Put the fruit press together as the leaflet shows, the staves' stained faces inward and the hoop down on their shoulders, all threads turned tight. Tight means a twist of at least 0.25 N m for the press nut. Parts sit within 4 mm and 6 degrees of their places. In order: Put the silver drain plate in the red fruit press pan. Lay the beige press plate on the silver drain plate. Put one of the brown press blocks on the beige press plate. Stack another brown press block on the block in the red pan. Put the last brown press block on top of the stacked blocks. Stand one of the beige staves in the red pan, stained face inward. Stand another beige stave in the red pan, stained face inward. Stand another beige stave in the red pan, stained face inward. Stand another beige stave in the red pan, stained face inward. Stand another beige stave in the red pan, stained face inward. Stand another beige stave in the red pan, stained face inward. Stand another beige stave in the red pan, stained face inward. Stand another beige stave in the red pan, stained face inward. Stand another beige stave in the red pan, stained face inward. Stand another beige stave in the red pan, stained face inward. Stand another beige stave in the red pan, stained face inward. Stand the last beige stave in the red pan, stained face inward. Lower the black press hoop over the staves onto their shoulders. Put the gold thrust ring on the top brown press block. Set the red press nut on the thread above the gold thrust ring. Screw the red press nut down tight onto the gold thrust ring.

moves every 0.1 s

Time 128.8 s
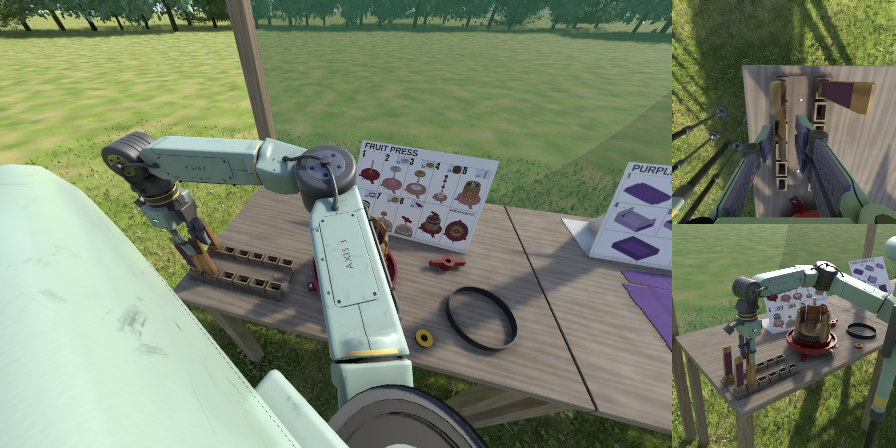C544 R409611345500600500525500597028e498553327

hold
hold
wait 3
R500500500500500500472
hold
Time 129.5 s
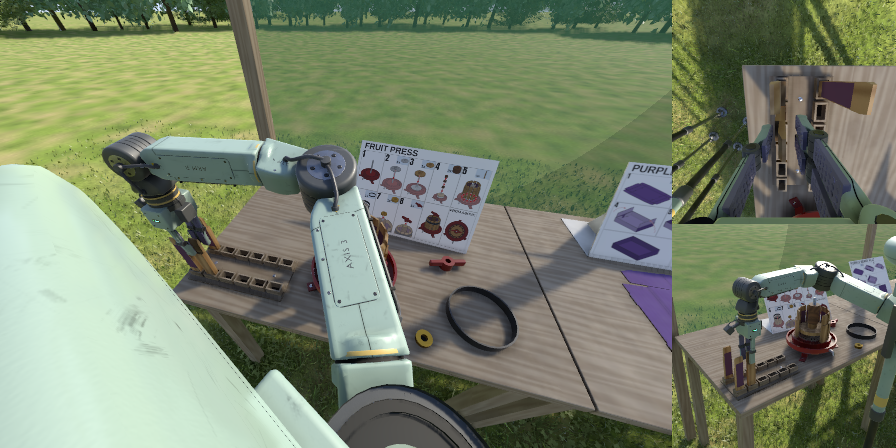C544 R409611345500600500525500597028e498553327

hold
hold
hold
hold
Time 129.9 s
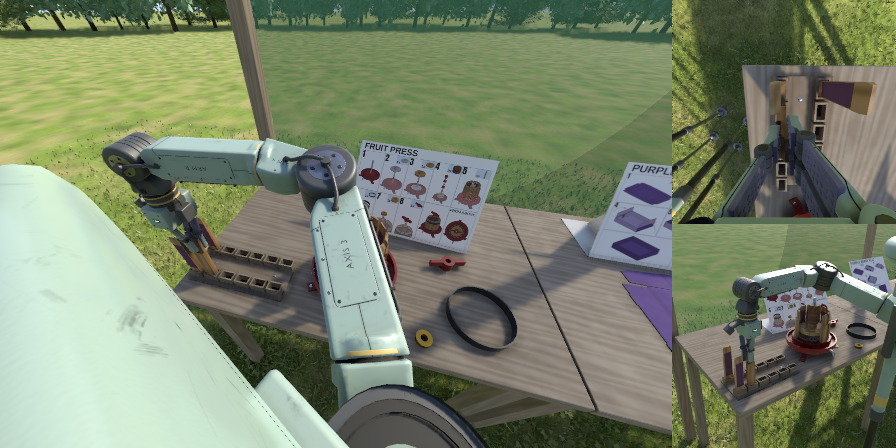C544 R409611345500600500525500597007e498553327

hold
hold
R500494500
R500482500
